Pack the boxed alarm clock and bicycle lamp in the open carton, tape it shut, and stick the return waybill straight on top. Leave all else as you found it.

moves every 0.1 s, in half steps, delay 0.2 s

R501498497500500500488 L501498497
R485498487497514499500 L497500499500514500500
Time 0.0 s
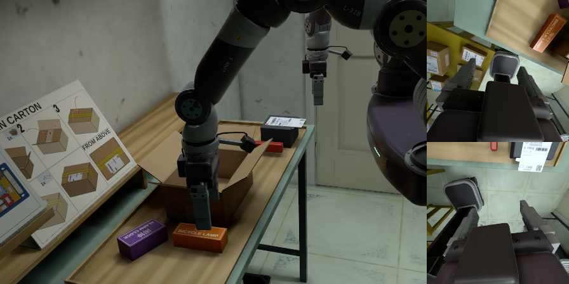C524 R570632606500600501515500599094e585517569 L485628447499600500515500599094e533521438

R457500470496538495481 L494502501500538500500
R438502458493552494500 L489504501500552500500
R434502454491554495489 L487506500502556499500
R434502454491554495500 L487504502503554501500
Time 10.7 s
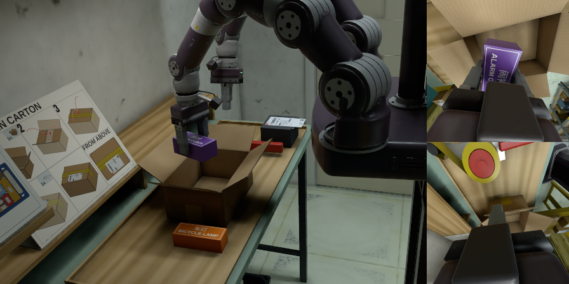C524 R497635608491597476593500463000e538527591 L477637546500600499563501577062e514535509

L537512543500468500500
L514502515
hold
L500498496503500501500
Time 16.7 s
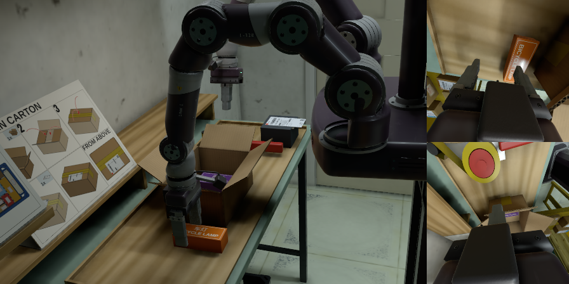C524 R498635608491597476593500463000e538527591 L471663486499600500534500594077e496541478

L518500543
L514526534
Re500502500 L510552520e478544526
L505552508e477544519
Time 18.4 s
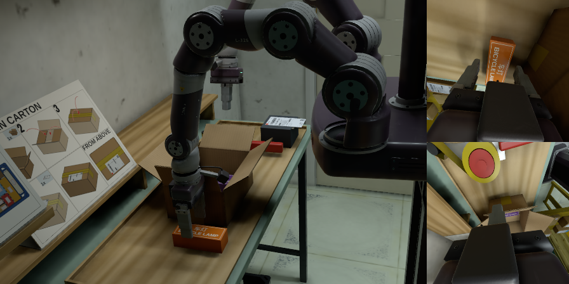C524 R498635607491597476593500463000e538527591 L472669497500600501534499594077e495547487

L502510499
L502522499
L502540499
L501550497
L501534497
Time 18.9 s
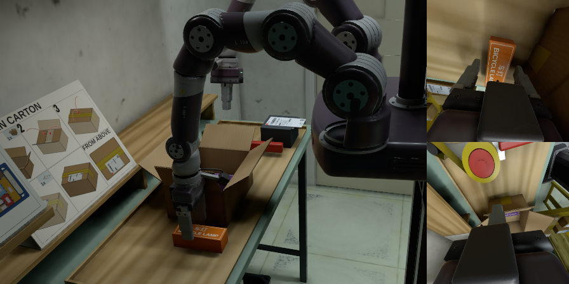C524 R498635607491597476593500463000e538527591 L471673497500600500534499594077e493552487

L502510499
hold
hold
L502498499498500501460
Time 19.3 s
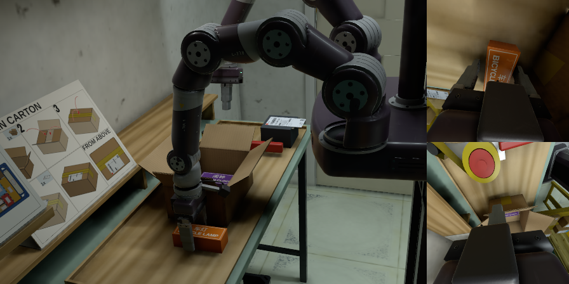C524 R497635607491597476593500463000e538527591 L471679497500600500534499594077e492556488

L501500497500500500460
L501500497500500500460
L501502497500500500460
L502502499500500500490
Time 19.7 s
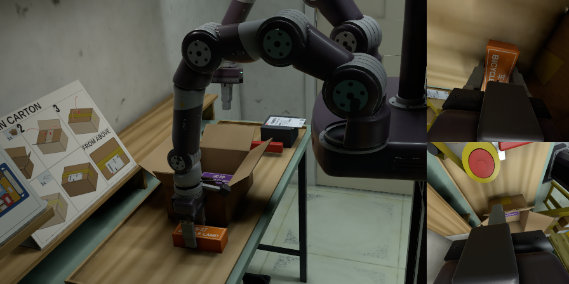C524 R498635608490597476593500463000e538527591 L471679497500600500534499594051e492556488

L502502499500500500490
L502502499500500500490
hold
hold
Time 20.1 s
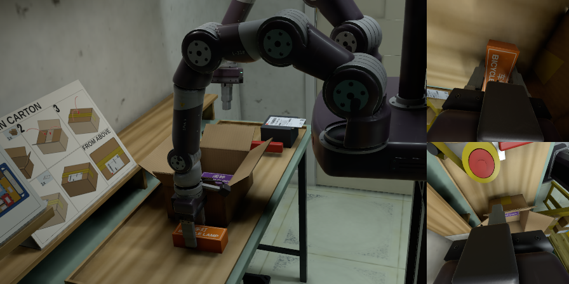C524 R498635607491597476593500463000e538527591 L471679497500600500534500594052e493556488

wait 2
L497458492
L497414488
L497394488
L498394489
L497392492
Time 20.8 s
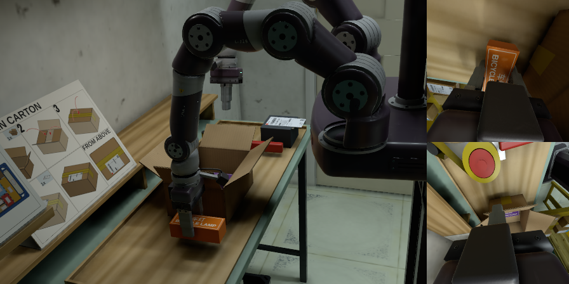C524 R497635607491597476593500463000e538527591 L471664495500600501534500594052e496543485

L496392493
L495392492
L497396492
L499406503
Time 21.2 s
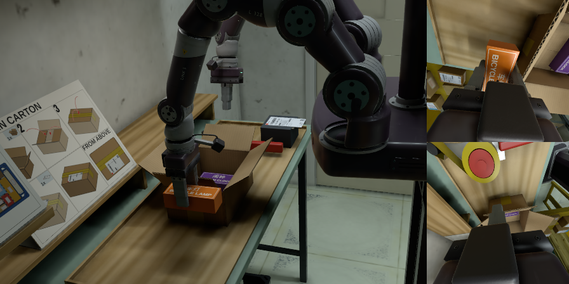C524 R497635608491597476593500463000e538527591 L470642494500600500534500594052e505525480

L500420519
L504450547
L508476576500502500500
L511494592500504500500
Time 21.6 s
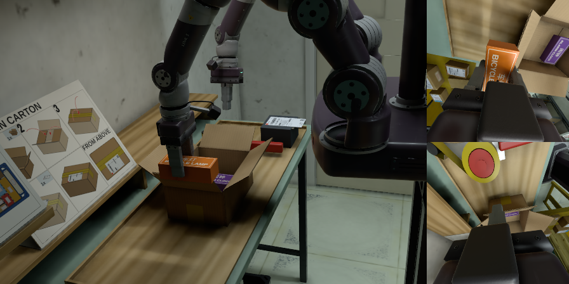C524 R498635607491597476593500463000e538527591 L470626498500600500533500594052e512516480

L512502601
L512504601503504501500
L514504600503504501500
L515504602
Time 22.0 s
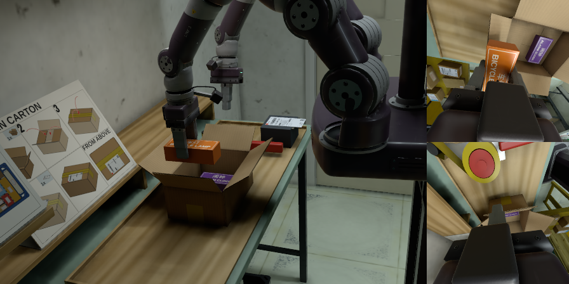C524 R497635608491597476593500463000e538527591 L472626520500600499536501593052e513520491

L513504596503502501500
L507500560
L503498519
hold
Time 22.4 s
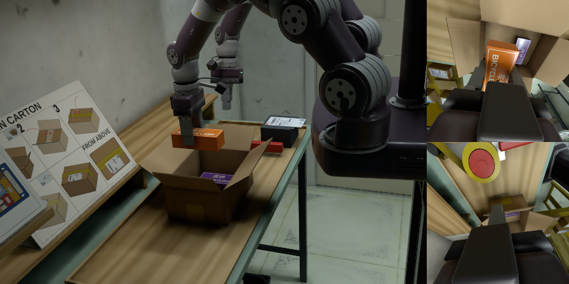C524 R498635608491597476593500463000e538527591 L475627538500600500537500593052e514526502

L502496496500500500500
hold
hold
L503542501
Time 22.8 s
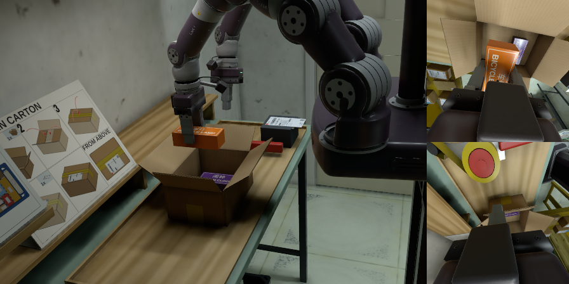C524 R498635607491597476593500463000e538527591 L475627539500600500537500593052e514526502

L504588500500498500500
L503606498
L503606498
L503604498
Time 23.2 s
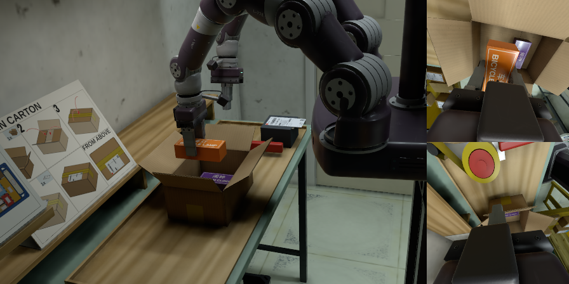C524 R497635608491597476593500463000e538527591 L475642539501600499536500593052e510536506

L503604498
L503604498
L502598496
L501574497
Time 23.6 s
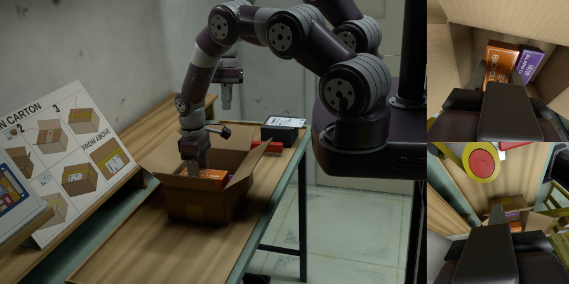C524 R498635608490597476593500463000e538527591 L475666539501600499536500593052e506553510

L501546497
L503518498
L503504498
hold
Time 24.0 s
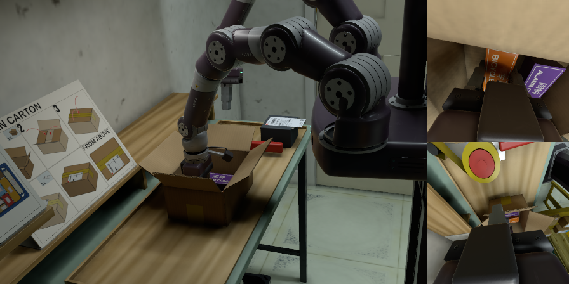C524 R498635608490597476593500463000e538527591 L475677539500600500537500593052e504563512

hold
L501498497
hold
hold
hold
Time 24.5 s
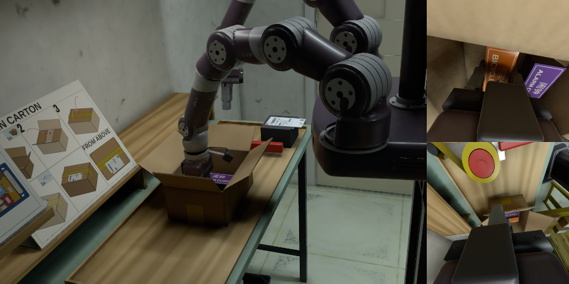C524 R497635608491597476593500463000e538527591 L475677539500600500537500593052e504563512

hold
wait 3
L501498497500500500518
hold
hold
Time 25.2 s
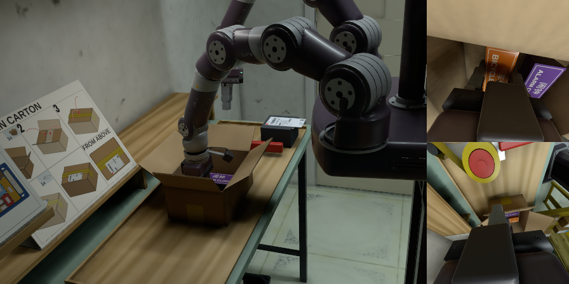C524 R498635608491597476593500463000e538527591 L475677539500600500537500593066e504563512

hold
L502490499
L502456499
L502420499
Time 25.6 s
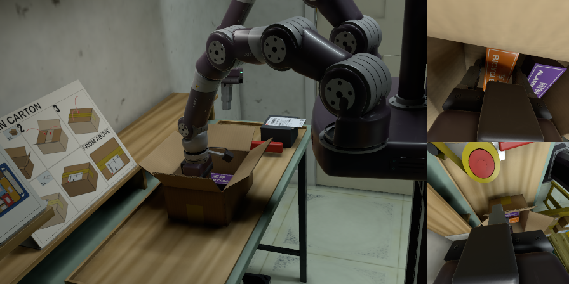C524 R497635608491597476593500463000e538527591 L475676539500600500537500593070e504562512

L502404499
L502400499
L501398497
L502402492500500500505
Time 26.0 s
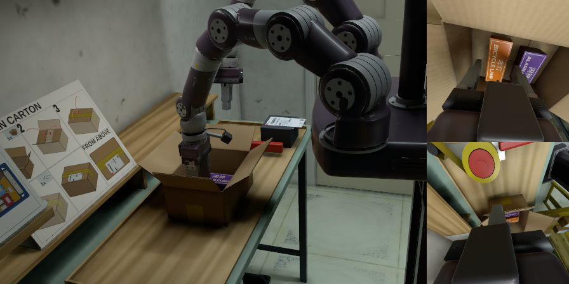C524 R498635608491597476593500463000e538527591 L475657539500600500537500593070e507546509

L505412478505500497500
L506422461510500494511
L509436440516500492500
R503504493498500501500 L510446425520500490508
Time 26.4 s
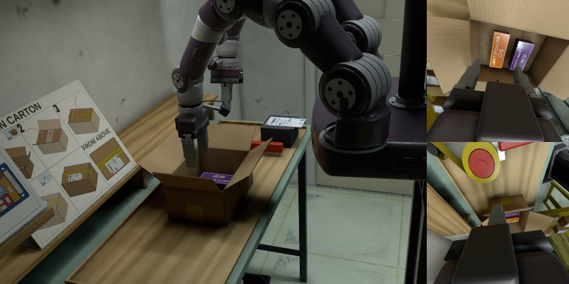C524 R498635608491597476593500463000e538527591 L476639535501600505537495593086e511531501

R507532481495500503500 L507458417523500488500
R512560471489500505500 L500470417526500488500
R514572465485500507500 L489490419529500489500
R509560461485500507500 L484512434527500487500
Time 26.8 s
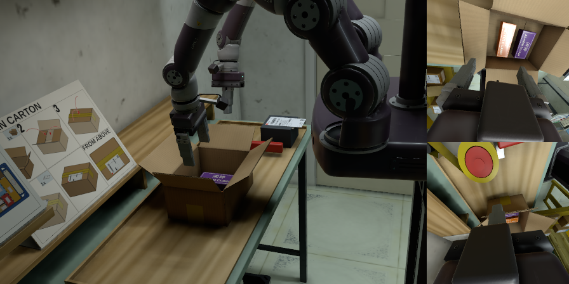C524 R499642604489595471593499463000e536532593 L477629519508597522536477590094e511521485

R495518444485500507500 L493542474524500489500
R481476429487500506500 L508554516517500494500
R478458431 L523526547
R480462435 L531490563498498501500
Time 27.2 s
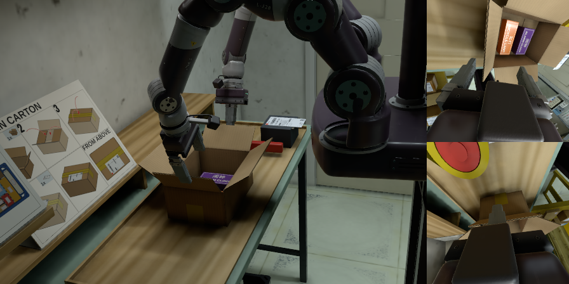C524 R497647593485591462593500463000e534535592 L475637513515591539534458584094e504528478

R479472437497500502500 L530480566492498503500
R479488437495500503500 L528486563490500504500
R477510437490500504500 L526502559492500503500
R476528439486500504500 L525514558493500504500
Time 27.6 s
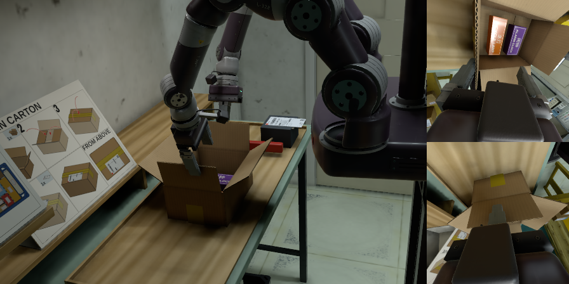C524 R492641580484590460593500463000e532530583 L481635527514593534534463586094e509526487

R483544451487500506500 L523530554489500505500
R489548467487500506500 L520540551484500505500
R494540480490500504500 L520552542478502509500
R498528489495500503500 L516560537471502514500
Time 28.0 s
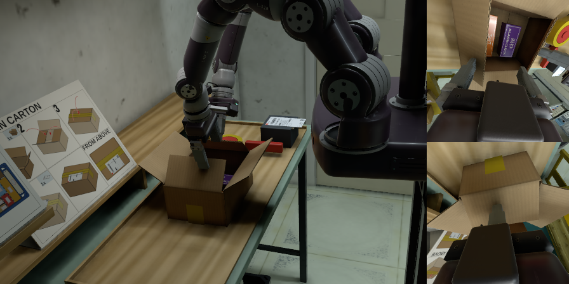C524 R488649569481585452593500463000e527539582 L485641539511596525535473590094e511530498

R500518496 L513562527468500513500
L508556516470500512500
L504534507482500509500
hold
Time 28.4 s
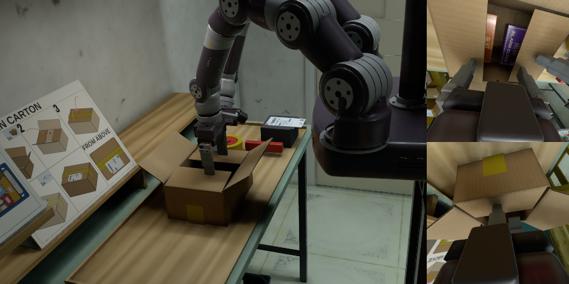C524 R488653568480584449593500464000e526542583 L488654545502600502537498593094e514541512

hold
R502500499
hold
R494478506 L501500497
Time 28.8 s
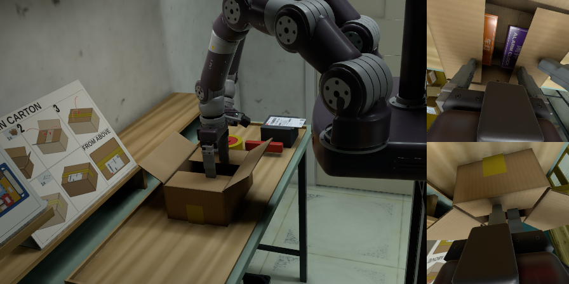C524 R488653568480584450593500463000e526542583 L488655546500600499536501593094e515542514

R482442516
R458430524506500501500
R433444526512500504500
R413458527515500505500
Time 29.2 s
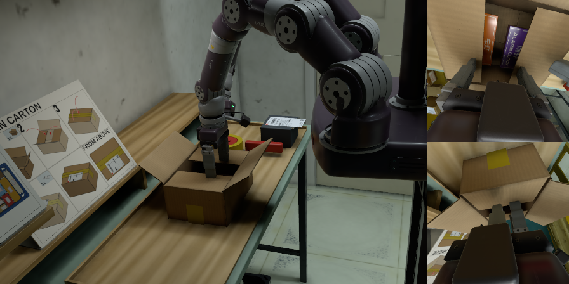C524 R483644571480585451593501463000e527536582 L488655546500600500536500593094e515542514

R406464527518500505500
R405472525516500506500
R403480523514500508500
R403496523510500508500
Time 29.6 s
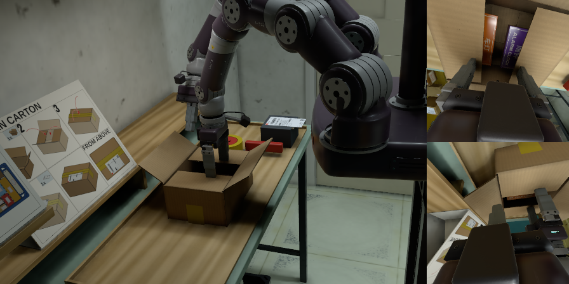C524 R463636577477589461593508464000e522537579 L488655546500600500536500593094e515542514

R405510522505502508500
R432538517503502508500
R474568504
R514558491
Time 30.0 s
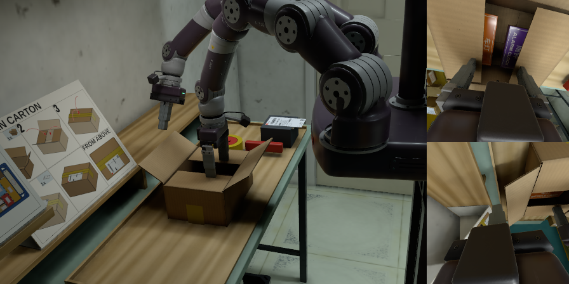C524 R444639582473590465592514465000e515551579 L488655546500600500536500593094e515542514

R539514483502500503500
R553476479
R559462477
R568466473
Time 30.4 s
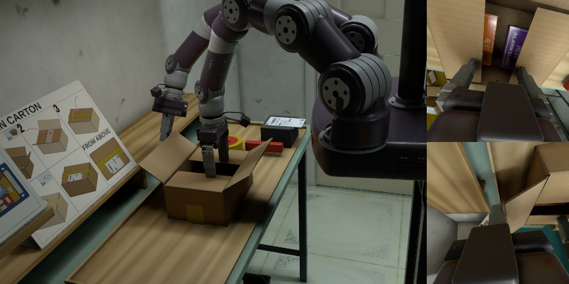C524 R450644579471589466592517464000e516548578 L488655546500600500536500593094e515542514

R581480468497500495500
R585500465495498489500
R577512468494498487500
R567526472494500487500
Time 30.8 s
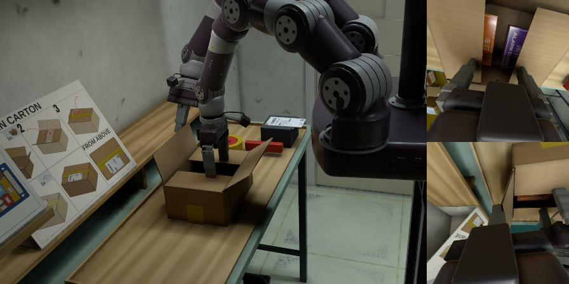C524 R464637574472590466592515464000e523535576 L488655546500600500536500593094e515542514

R559538474493500485500
R551550480495498484500
R537550484493498485500
R526550488495498489500
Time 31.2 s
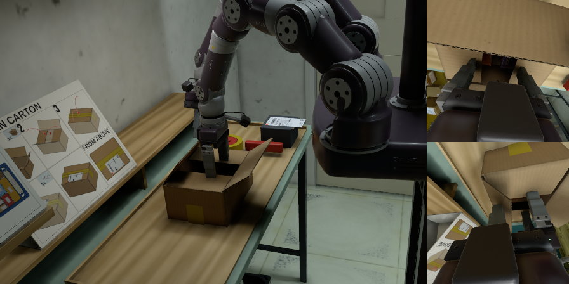C524 R476643569480591463593505464000e525535575 L488655546500600500536500593094e515542514

R516544492
R508530495
R505516497
hold
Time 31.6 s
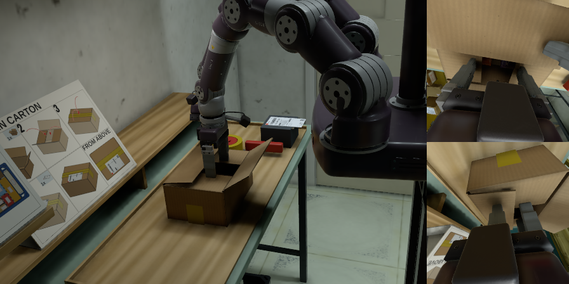C524 R479652568485591461593500464000e522541577 L488655546500600500536500593094e515542514

hold
L500494496
L501462487502496499500
L503430479505488497495
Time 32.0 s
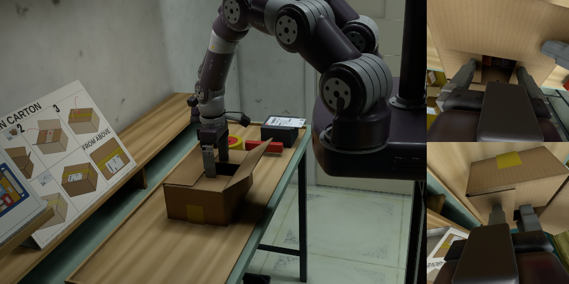C524 R479652568485591461593500464000e522541577 L488654546500600500537500593094e515541514

L512428474508474495500
L521446466509464492493
L526462462512456490500
L529472460514452489493
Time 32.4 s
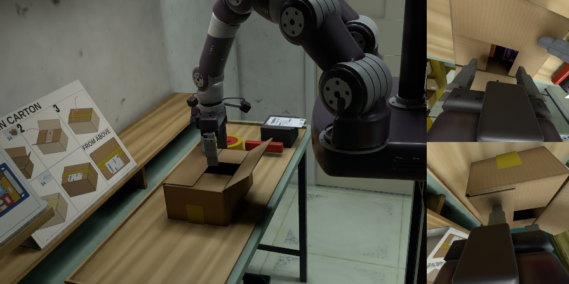C524 R479652568485591461593500464000e522541577 L491641540503600506520494598082e517529506

L529476460514450489500
L529478460514450489493
L529478460514452489500
L529478460514452489494
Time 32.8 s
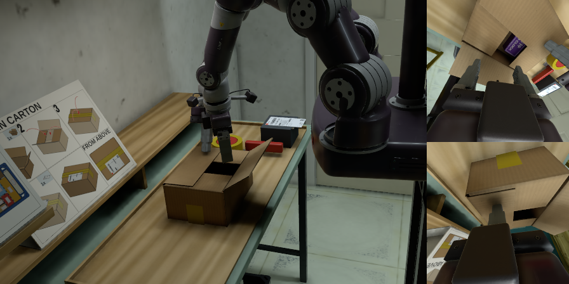C524 R479652568485591461593500464000e522541577 L497636532506598519483482597068e520521496

L530484462514452489500
L530488465516452488500
L529494467516450488500
L530500469514450489500
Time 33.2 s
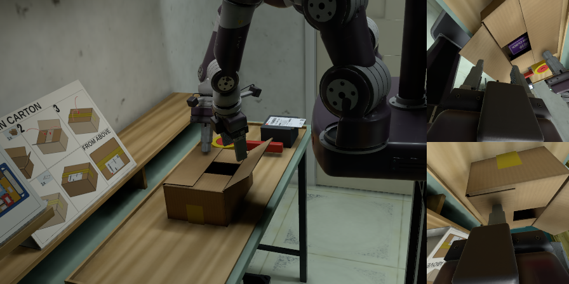C524 R479652568485591461593500465000e522541577 L503633524505595532448475582062e525516486

L528504470514452489500
L528508473514452489500e527510468
L524514475512454490500
Re498504501 L516522480511458491500e511522484
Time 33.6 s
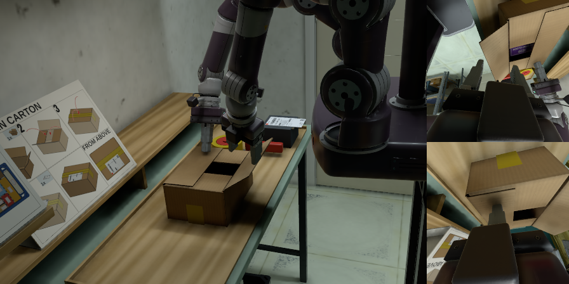C524 R479652568485591461593500464000e522541577 L509634518499590544420473554062e532518478

L497548492508474495500
L478566502e449556525
L457532515500498500500e449528525
L441486523
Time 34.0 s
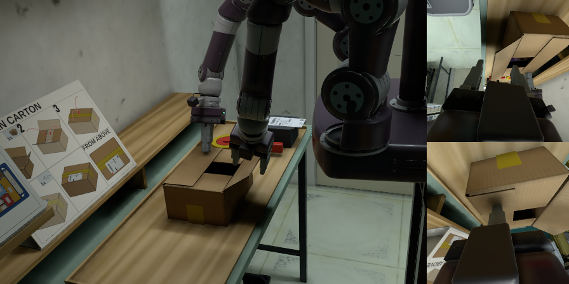C524 R479652568485591461593501464000e522541577 L508643516494587548410474535062e528527478

L435462525
L432460527
L428476529499500498500
L428494529498500494500
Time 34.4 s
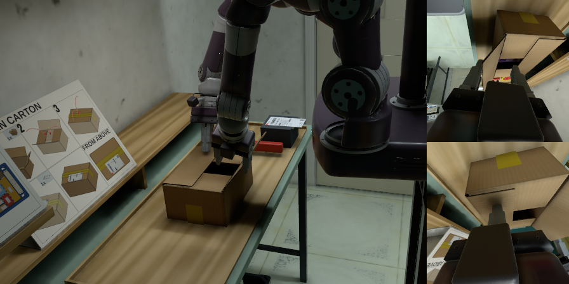C524 R480652568485591461593501464000e522541577 L496638521494588547410475535063e520523481

L433514528496498490500
L439528527497500488500
L449534520496500486500
L460542516494500487500
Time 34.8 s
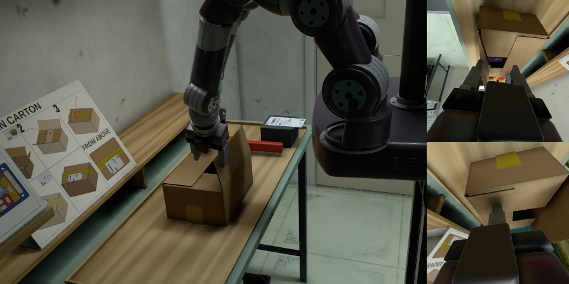C524 R480652568485591461593500464000e522541577 L482639526503590544408485536062e508526486

L471546511495498489500
L481548507496498490500
L490544504496500490500
L498536501497500492500
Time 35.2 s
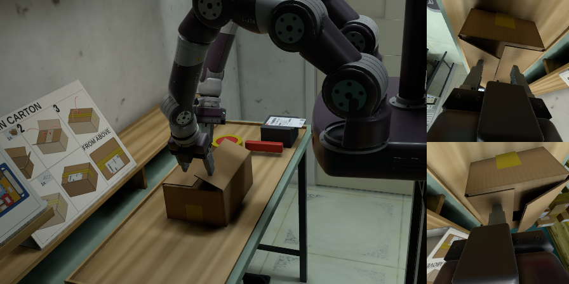C524 R480652568485591461593500464000e522541577 L475649529512591541407496536062e499536490

L500522500
hold
hold
hold
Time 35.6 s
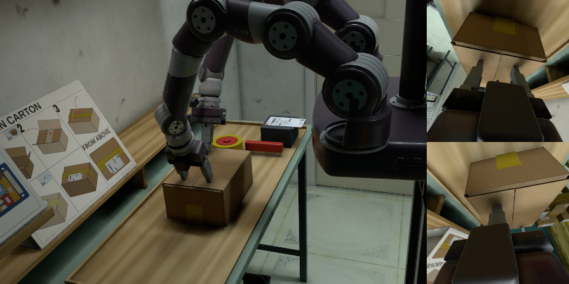C524 R480652568485591461593500464000e522541577 L475652529515590540407500536061e496541490

R503470505499504498510 L502510499
R511442517501512497520
R525452536505526492500
R537480555506540487516
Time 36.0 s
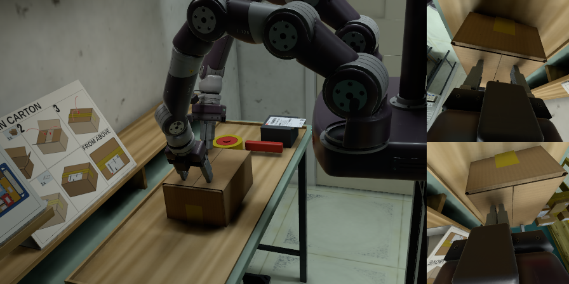C524 R481646570484591461592499461020e524536577 L475652529515590540407500536061e497541490

R542496566506548484500
R545500571508550486517
R547500570508550486500
R547502567506550484505
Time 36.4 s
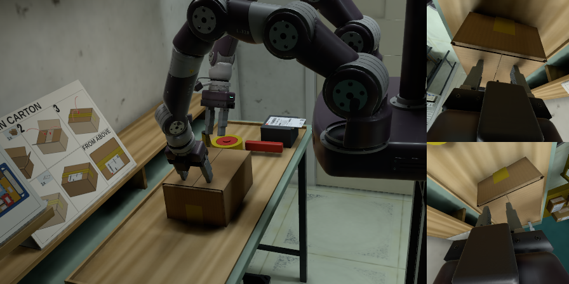C524 R489644583482594471574494433053e530531582 L475652529515590540407500536061e496541490

R543512565508550483500
R540524560509550485500
R538532556509550485500
R539538554509550485500
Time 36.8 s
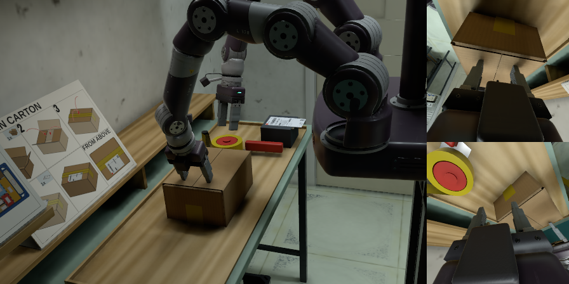C524 R499647597483597482543491410058e534530588 L475652529515590540407500536061e496541490

R538542552509550485500
R538540552508548486500
R538540552508550486500
R539540551509550485500
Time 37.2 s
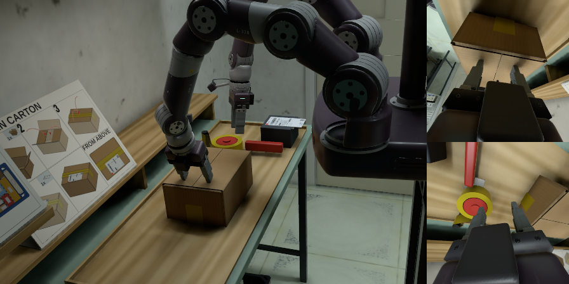C524 R507655609489599492507492401058e534535595 L475652529515590540407500536061e497541490

R539540551509550485500
R535538549508546486500
R521522529506530491500
R508506509
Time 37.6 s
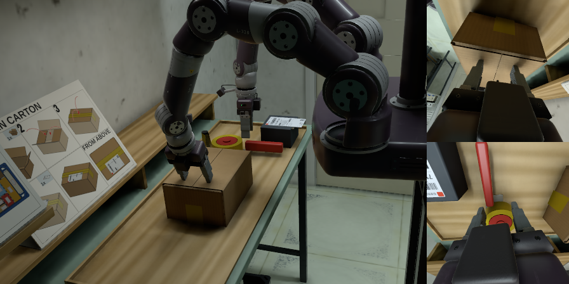C524 R515664620498600498470498405058e534542602 L475652529515590540407500536061e496540490

hold
hold
hold
hold
